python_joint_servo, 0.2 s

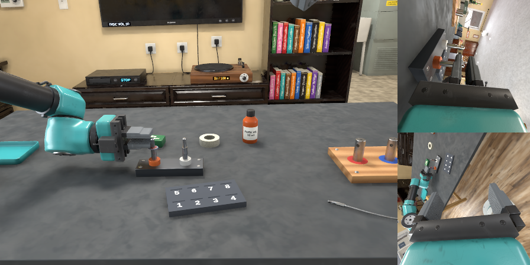R joints -8 -10 141 -49 13 -106, 446 -277 1145, 65 19 -74, -30 -83 -47, 94. L joints 10 70 49 78 71 148, 837 144 878, 35 -94 0, 1 0 100, 12. Camera 295 -247 1155, 83 40 -38, 42 -91 -3
right.servo_j([-0.146, -0.173, 2.469, -0.860, 0.225, -1.846])
right.gripper.move(0.094)
left.servo_j([0.176, 1.226, 0.848, 1.367, 1.238, 2.583])
left.gripper.move(0.012)

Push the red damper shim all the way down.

right.servo_j([-0.146, -0.173, 2.469, -0.861, 0.225, -1.845])
left.servo_j([0.183, 1.207, 0.868, 1.361, 1.241, 2.580])
